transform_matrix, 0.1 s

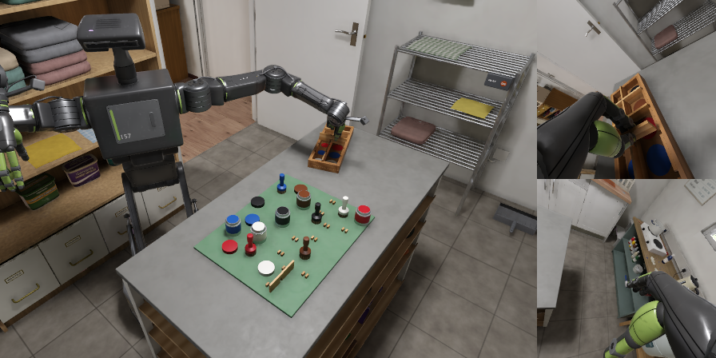R 410 -270 381, 0 0 -100, 100 0 0, 96, tips 15 -12 123, 21 106 124, 4 106 125, -13 107 122, -28 104 102. L 117 771 86, -14 0 -99, 81 -57 -12, 0, tips 15 -39 124, 24 -52 126, 7 -54 125, -10 -43 56, -22 -42 51. Base. Camera 1272 53 908, -74 26 -62, 34 94 0
right matrix: 0.000 1.000 -0.002 0.410 1.000 0.000 0.000 -0.270 0.000 -0.002 -1.000 0.381; gripper: 0.096; thumb: 0.015 -0.012 0.123; index: 0.021 0.106 0.124; middle: 0.004 0.106 0.125; ring: -0.013 0.107 0.122; little: -0.028 0.104 0.102
left matrix: 0.564 0.813 -0.145 0.117 0.821 -0.570 0.001 0.771 -0.082 -0.119 -0.989 0.086; gripper: 0.000; thumb: 0.015 -0.039 0.124; index: 0.024 -0.052 0.126; middle: 0.007 -0.054 0.125; ring: -0.010 -0.043 0.056; little: -0.022 -0.042 0.051
base: 0.000 0.000 0.000

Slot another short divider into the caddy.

right matrix: 0.000 1.000 -0.002 0.410 1.000 0.000 0.001 -0.270 0.001 -0.002 -1.000 0.381
left matrix: 0.564 0.812 -0.149 0.118 0.821 -0.570 0.002 0.770 -0.084 -0.123 -0.989 0.086; thumb: 0.022 -0.075 0.104; index: 0.018 -0.032 0.116; middle: 0.005 -0.036 0.115; ring: -0.011 -0.042 0.057
